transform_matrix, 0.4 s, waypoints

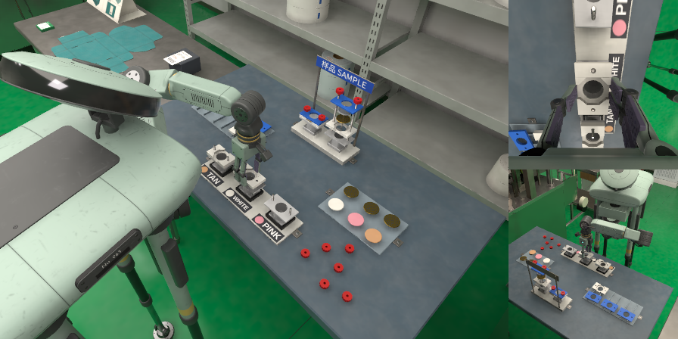R 476 -90 95, 0 0 -100, -98 21 0, 53. Base. Camera -110 -538 899, 55 40 -73, 59 -81 0
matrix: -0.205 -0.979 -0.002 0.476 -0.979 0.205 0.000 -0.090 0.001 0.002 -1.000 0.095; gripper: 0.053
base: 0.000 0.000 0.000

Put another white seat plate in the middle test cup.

matrix: -0.206 -0.979 -0.002 0.476 -0.979 0.206 0.002 -0.090 -0.001 0.002 -1.000 0.085; gripper: 0.046
